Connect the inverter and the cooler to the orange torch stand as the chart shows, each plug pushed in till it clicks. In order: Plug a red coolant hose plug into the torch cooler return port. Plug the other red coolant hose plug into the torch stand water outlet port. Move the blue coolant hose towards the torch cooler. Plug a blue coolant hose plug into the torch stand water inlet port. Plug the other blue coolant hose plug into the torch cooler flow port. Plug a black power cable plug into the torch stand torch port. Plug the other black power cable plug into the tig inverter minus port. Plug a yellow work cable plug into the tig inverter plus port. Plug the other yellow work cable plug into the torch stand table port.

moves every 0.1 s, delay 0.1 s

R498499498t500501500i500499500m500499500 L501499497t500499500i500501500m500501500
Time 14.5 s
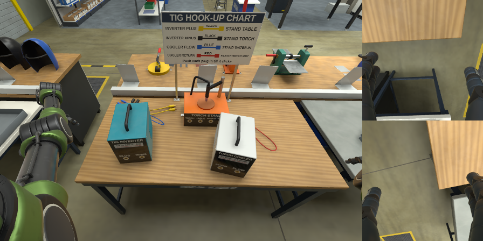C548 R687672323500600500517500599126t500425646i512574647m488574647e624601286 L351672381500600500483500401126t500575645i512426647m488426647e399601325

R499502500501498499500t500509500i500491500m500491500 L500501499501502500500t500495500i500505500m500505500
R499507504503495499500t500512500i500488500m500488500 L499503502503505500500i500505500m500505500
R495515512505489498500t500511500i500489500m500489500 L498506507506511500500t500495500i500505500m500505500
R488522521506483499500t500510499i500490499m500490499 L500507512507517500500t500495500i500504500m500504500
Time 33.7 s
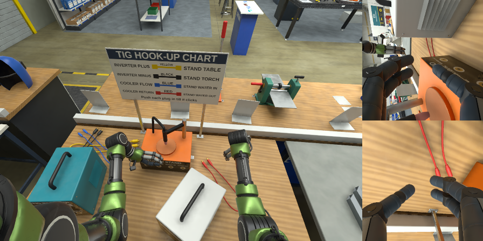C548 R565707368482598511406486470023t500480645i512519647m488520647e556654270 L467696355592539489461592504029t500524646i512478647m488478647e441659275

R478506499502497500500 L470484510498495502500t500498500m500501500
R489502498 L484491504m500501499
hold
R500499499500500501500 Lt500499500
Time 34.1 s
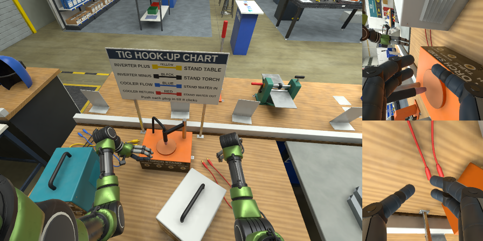C548 R558709367482598513407487466023t500480645i512519647m488520647e554655268 L457691359591540493459591500026t500522646i512479647m488479647e438657280

Li500501499
L501499499t500499500m500501500
hold
hold
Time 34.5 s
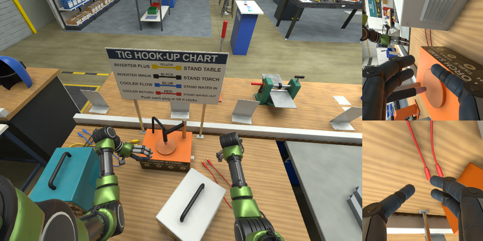C548 R558709368481597512407486466023t500480645i512519647m488520647e554655268 L456691359591541493459591500024t500521645i512480646m488480646e437657280

hold
L501498498
hold
hold
hold
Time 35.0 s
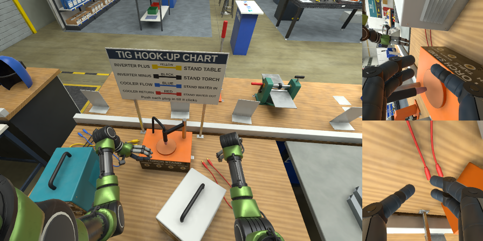C548 R558709368481597512407486466023t500480645i512519647m488520647e554655268 L457691359591541493459591500024t500521645i512480646m488480646e437657280

B500499500
B503492502
B507479504
L503499499500500500500 B512464507
B515453509
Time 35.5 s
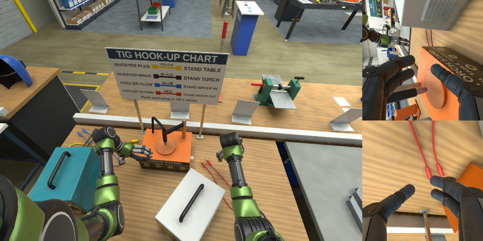C548 R560709368482598512407487466023t500480645i512520647m488520647e560655269 L458691359591540493460592500024t500521645i512480646m488480646e443657280

B518445511
B519443511
B518447511
B514456509
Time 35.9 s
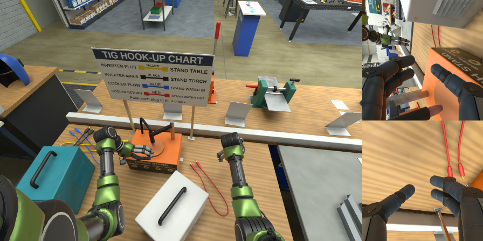C548 R558709368481597512407486467023t500480645i512520647m488520647e555655269 L456690359591541493459591500024t500521645i512480646m488480646e438657280

B510469507
B505484504
L494500498
hold
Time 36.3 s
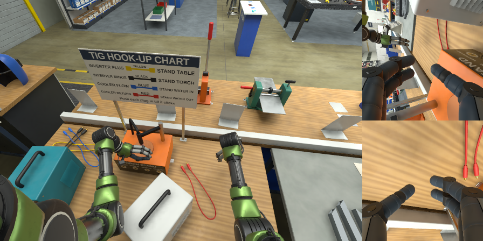C548 R556709367481597512407486466023t500480645i512520647m488520647e551655268 L455690358591541493459591500024t500521645i512480646m488480646e434657279

hold
hold
hold
hold
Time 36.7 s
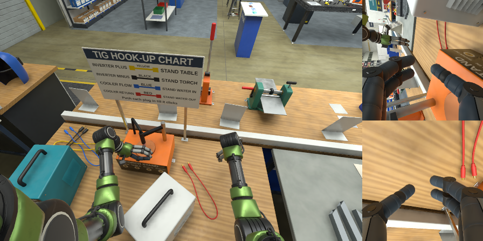C548 R559709368481597512407486466023t500480645i512520647m488520647e555655268 L457691359591540493460592500024t500521645i512480646m488480646e439657280

hold
hold
hold
R492498499 L500500501500498503500
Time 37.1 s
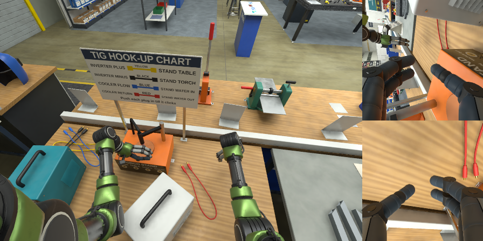C548 R558709368481597512407486466023t500480645i512520647m488520647e554655268 L456691359591540493460591500024t500521645i512480646m488480646e437657280

R484498501500499499500 L503502504500495506500
R470498503501498498500 L507504508500491513500
R457498504501497497500 L509507511499487518500
R444501504501496497500 L511508515499483523500
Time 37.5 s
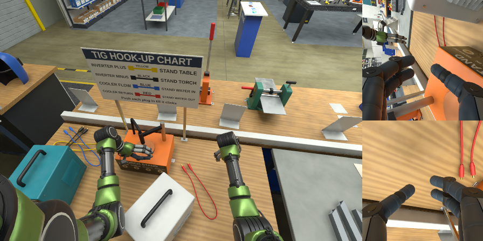C548 R553709368482598512407487466023t500480645i512520647m488520647e553655269 L457692360589546497454589497024t500521645i512480646m488480646e439657279

R437505504501495497500 L512510517500481526500
R435516503502495497500 L513511517500480528500
R437527502502495498500 L513511517501480528500
R445537500501496499500 L513510516502481527500
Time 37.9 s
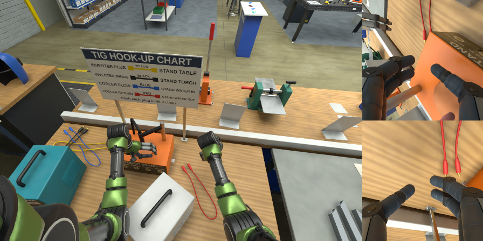C548 R530712371486598513409492460023t500480645i512520647m488520647e543652273 L461697367567573516430569482024t500521645i512480646m488480646e445658277

R453539500500497500500 L512509514502484524500
R466534499500498500500 L510506511502488519500
R477524498501498500500 L508504507501492513500
R488513498 L505502503501496507500
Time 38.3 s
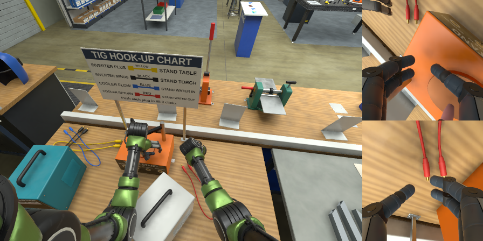C548 R515725371486598513410493457023t500480645i512520647m488520647e537648278 L464700373541587527418548469024t500521645i512480646m488480646e449658278

hold
hold
hold
hold
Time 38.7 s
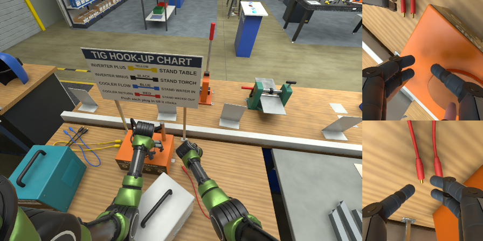C548 R513727371486598513410494456023t500480645i512520647m488520647e536648278 L465700373537588529417545468024t500521645i512480646m488480646e449658278

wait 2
R501499499
L501500499
hold
R501499499
hold
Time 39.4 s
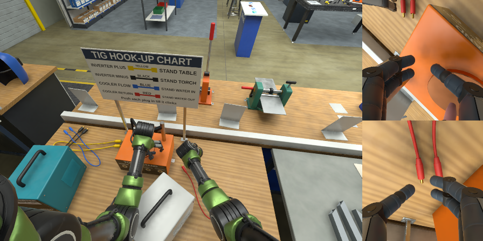C548 R513727371486598513411493456023t500480645i512520647m488520647e536648278 L465701373537588529417545468024t500521645i512480646m488480646e449658278

hold
R501506499500499501500
R501514499501498501500
R501524499503497502500
R501530499504496502500
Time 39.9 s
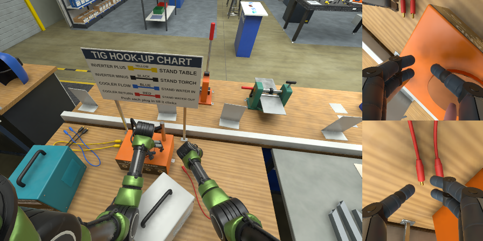C548 R513731371485598514411493454023t500480645i512520647m488520647e536648279 L465701373537588529417545468024t500521645i512480646m488480646e449658278

R501531499
R501526498
R501518498
R501511499
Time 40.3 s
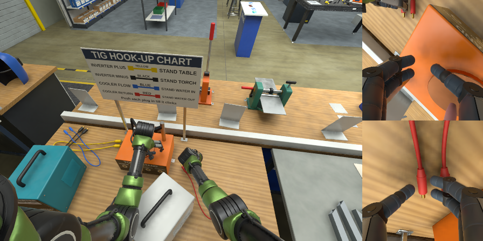C548 R513741371483597516413493452023t500480645i512520647m488520647e535645282 L465701373537588529417545468024t500521645i512480646m488480646e449658278

R501506499
hold
hold
Rt500503501i500496500m500495500
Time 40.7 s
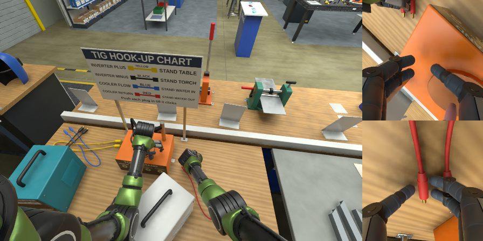C548 R513742371483597516413493452022t500480645i512520647m488520647e535644283 L465701373537588529417545468024t500521645i512480646m488480646e449658278

Rt500504501i500495500
Rt500504500m500494500
Rt500506500i500495500m500494500
Rt500506500i500495500m500494500 L500499499
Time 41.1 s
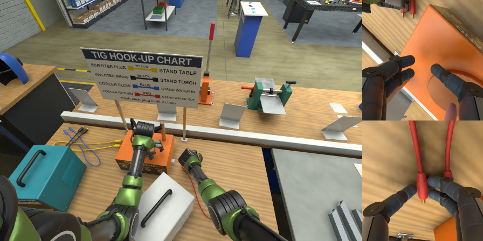C548 R513742371483597516413493452015t500483646i512515647m488515647e534644283 L465701374537588529417545468024t500521645i512480646m488480646e449658278

Rt500501500i500495500m500497500
Rt500507497i500494498m500494497
Rt500520489i500484493m500484492
Rt500532480i500476487m500475486
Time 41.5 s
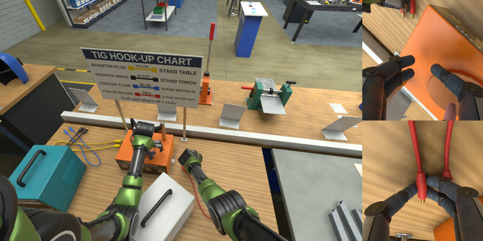C548 R513742371483597516413493452010t500485645i512513647m488512647e535644284 L465701374537588529417545468024t500521645i512480646m488480646e449658278

Rt500533478i500473485m500473485
Rt500531480
Rt500530481
Rt500530482m500472485
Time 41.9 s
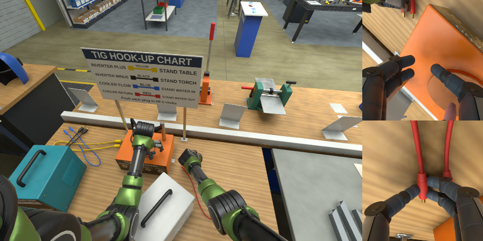C548 R513742371483597516413493452008t500488643i512514646m488512646e535644283 L465701374537588529417545468024t500521645i512480646m488480646e449658278

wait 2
R501496498
R502492498 L502499499
R504484498501500500500 L506499498499500500500
R507475497501501500500 L514499498499501500500
R513467494502502501500 L527499498498502500500
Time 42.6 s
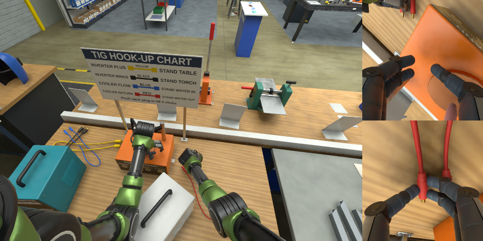C548 R513740371483597516413493452008t500488644i512513646m488512646e535646281 L465701373537588528417545468024t500521645i512480646m488480646e449658278

R519461492503504502500 L540499500498503501500
R527457490504505502500 L551501503497502502500
R534455487505506503500 L558506505497500504500
R540454484506506504500 L558514504497496507500
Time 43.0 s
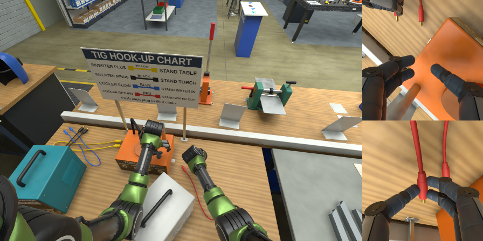C548 R519728369482596520411493455008t500488644i512513646m488512646e541653271 L477701374537590525416543469024t500521645i512480646m488480646e453657282

R545456481506506504500 L553524501497493510500
R549462478507506505500 L544535495496489513500
R553470475508505506500t500529483i500472485 L535544489496486516500
R551481474508504506500 L526546483497485516500
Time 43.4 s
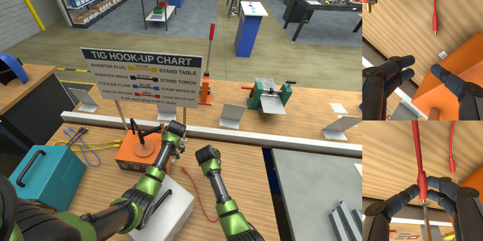C548 R533713364480594528408492461008t500488643i512513646m488512646e548659257 L495709375525594523414533461024t500521645i512480646m488480646e462653289

R547490476507503506500 L519543480498487515500
R535497481505502505500 L512533481499490511500
R524500487504502503500 L507523485500493508500
R512501493 L503512491
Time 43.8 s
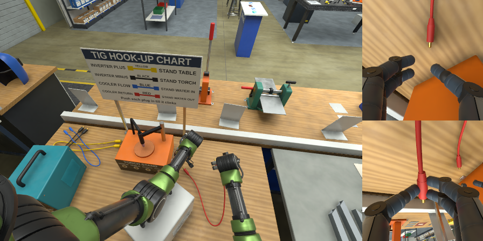C548 R550708356474589538408488464008t500488644i512513646m488512646e554662241 L502725369502597523417515445024t500521645i512480646m488480646e472648294

R504500496
L499500498
hold
hold
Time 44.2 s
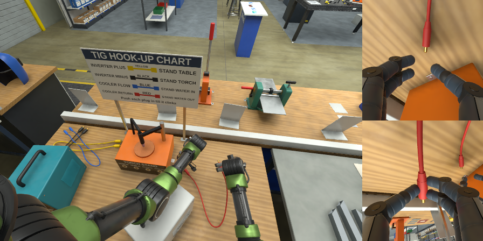C548 R552709355473588539407488464008t500488644i512513646m488512646e554662240 L503727367499597523418513444024t500521645i512480646m488480646e473647293

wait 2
R499500499
L499499499
hold
R499499499t500529484i500471484m500472484
R499499499 L499499499
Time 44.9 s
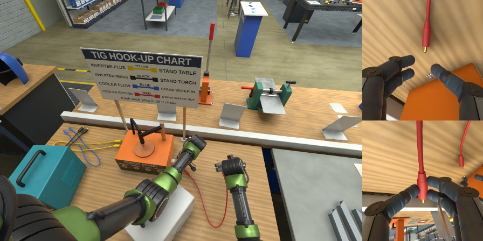C548 R552709355474588539407488464008t500488644i512513646m488512646e554662240 L502727367500597523418513444024t500521645i512480646m488480646e472648293

hold
hold
hold
L501503497500502501500
L504508494499504501500
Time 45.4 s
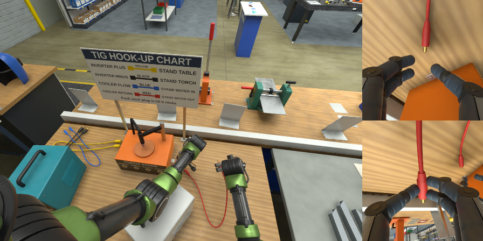C548 R552709355474588539407488464008t500487644i512513646m488512646e554662240 L502727367500597523418513444024t500521645i512480646m488480646e472648293

L508516490498507502500
L511523488497510503500
L510527488497510503500
L508526490498508503500
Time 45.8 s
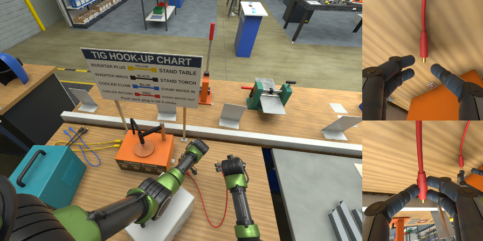C548 R552709355474588539407488464008t500487644i512513646m488512646e554662240 L506734364499598520413509452024t500521645i512480646m488480646e476645295

L505522493499505501500
L502518496
L500513497
L500507498
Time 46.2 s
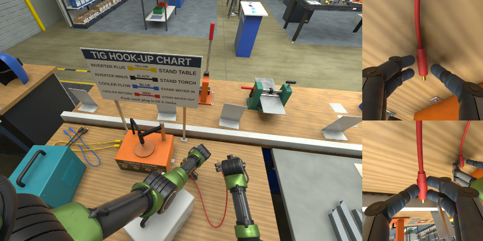C548 R552709355474588539407488464008t500487644i512513646m488512646e554662240 L507742362498598519410507456024t500521645i512480646m488480646e480641298

L499503498
hold
hold
Lt500496500i500503500m500504500
Li500504500
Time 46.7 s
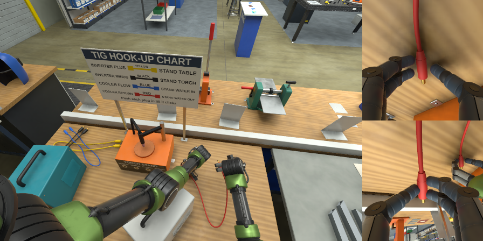C548 R552709355474588539407488464008t500487644i512513646m488512646e554662240 L507742362498598519410507456023t500521645i512480646m488480646e481641299

Lt500496500i500504500m500505500
Lt500496500i500504500m500505500
Lt500496500i500504500m500505500
Lt500498500i500499500m500505500
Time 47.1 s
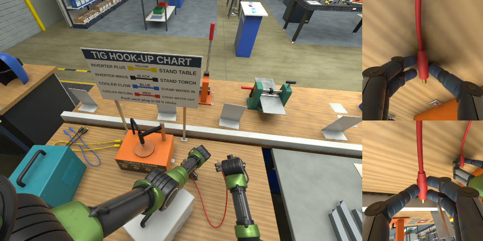C548 R552709355474588539407488464008t500487644i512513646m488512646e554662240 L507742362498598519410507456016t500517645i512483646m488485646e481641299

Lt500501500i500499500m500505500
Lt500493497i500506498m500504498
Lt500480491i500517494m500514493
Lt500469482i500526488m500523487
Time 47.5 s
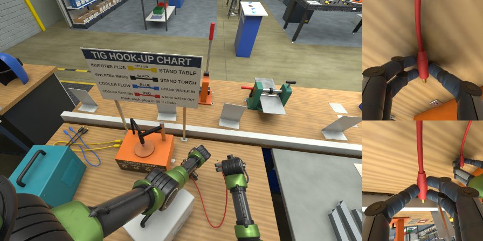C548 R552709355474588539407488464008t500487644i512513646m488512646e554662240 L507742362498598519410507456013t500516645i512484647m488489647e481641299

Rt500528484i500471483 Lt500468480i500527487m500526486
Lt500469481
Rt500524488i500474486m500476487 Lt500471482m500527485
Rt500519492i500478489m500479490 Lt500471483i500527486
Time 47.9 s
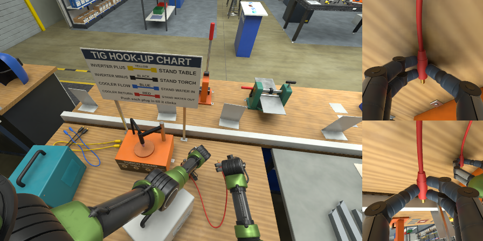C548 R552709355474588539407488464008t500487644i512513646m488511646e554662240 L507742362499598519411507456008t500512643i512485646m488488646e480641299

hold
Rt500520491
hold
Lt500478488i500521490m500521489
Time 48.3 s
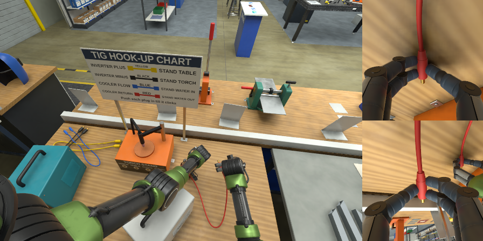C548 R552709355474588539407488464008t500486645i512512646m488511646e554662240 L507743362499598519411507456008t500513643i512485646m488488646e480641299

Lt500492497i500507498m500508497
Lt500501500i500499500m500499500
Lt500502500i500498500m500498500
Lt500503500i500497500m500497500
Li500497500
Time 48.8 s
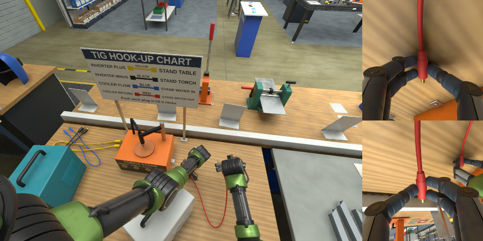C548 R552709355474588539407488464008t500486645i512512646m488511646e554662240 L507743362499598519411507456013t500515644i512484646m488486647e481641299

Lm500498500
hold
L500498499t500499500i500498500
L500492499
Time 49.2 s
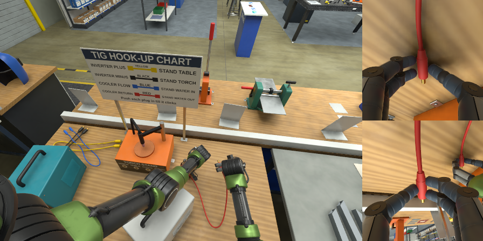C548 R552709355474588539407488464008t500486645i512512646m488511646e554662240 L507743362499598519411507456017t500517644i512482646m488484647e481641299

L500485499m500498500
L499486498t500501501m500497500
Lt500503501m500497500
Lt500504501
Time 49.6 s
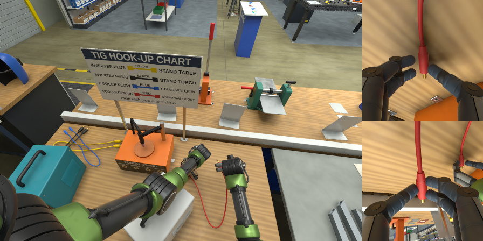C548 R552709355474588539407488464008t500486645i512512646m488511646e554662240 L507739362499598519411507456018t500516644i512480646m488483647e479643296

Lt500503501
Lt500502501
Rt500522489i500480489m500481490
L499500499501499501500
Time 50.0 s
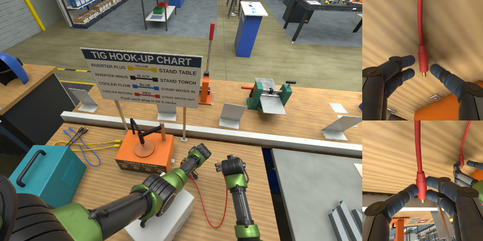C548 R552709355474588539407488464008t500486645i512512646m488511646e554662240 L507739362499598519411507456022t500520645i512480646m488481647e478644296

L500500498503497501500
L501502496505493502500
L501504495507491502500
L501506495507490502500
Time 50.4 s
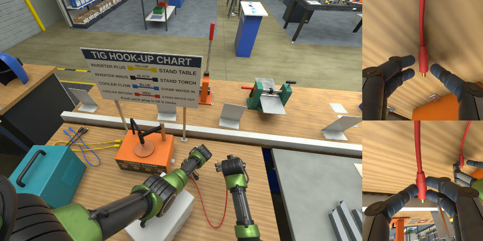C548 R552709355474588539407488464008t500486645i512512646m488511646e554662240 L508740361495597524413508451023t500520646i512480646m488481647e479644295

L501507496506492501500
L500507497
L500505498502497500500
hold
